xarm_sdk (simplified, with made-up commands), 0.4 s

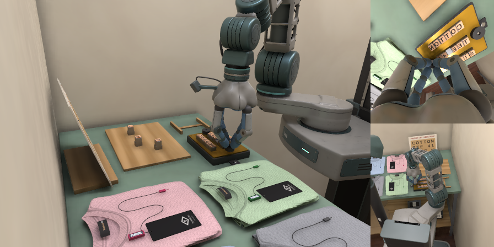R 411 105 56, 0 0 -100, -92 -38 0, 12, tips 0 -16 157, 15 0 157, 0 16 157, -15 0 157. Base. Camera 650 702 353, -18 -91 -37, -98 19 2
arm.set_servo_cartesian([411.2, 104.9, 56.1, 180.0, -0.1, -67.6])
arm.set_gripper_position(66)
arm.move_thumb(0.0, -15.7, 157.3)
arm.move_index(15.4, 0.0, 157.1)
arm.move_middle(0.0, 15.7, 157.5)
arm.move_ring(-15.3, 0.0, 157.1)
base.move(0.0, 0.0, 0.0)

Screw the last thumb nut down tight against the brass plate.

arm.set_servo_cartesian([411.0, 104.9, 48.5, 180.0, -0.1, -64.7])
arm.set_gripper_position(68)
arm.move_thumb(0.0, -15.9, 157.4)
arm.move_index(16.4, 0.0, 158.1)
arm.move_middle(0.0, 15.8, 157.4)
arm.move_ring(-15.4, 0.0, 157.0)
